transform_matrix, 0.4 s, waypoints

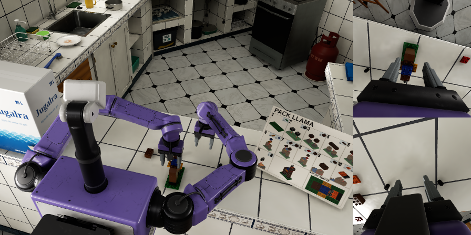R 590 -241 71, 0 0 -100, -1 -100 0, 58. L 382 -137 134, 0 0 -100, -5 100 0, 58. Base. Camera -413 -363 1084, 74 19 -65, 26 -96 2
right matrix: 1.000 -0.013 0.000 0.590 -0.013 -1.000 -0.003 -0.241 0.000 0.003 -1.000 0.071; gripper: 0.058
left matrix: -0.999 -0.048 0.003 0.382 -0.048 0.999 -0.003 -0.137 -0.003 -0.003 -1.000 0.134; gripper: 0.058
base: 0.000 0.000 0.000

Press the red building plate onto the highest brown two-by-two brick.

right matrix: 1.000 -0.013 0.000 0.590 -0.013 -1.000 -0.004 -0.240 0.000 0.004 -1.000 0.072
left matrix: -0.869 -0.495 0.004 0.385 -0.495 0.869 0.003 -0.063 -0.005 0.000 -1.000 0.134
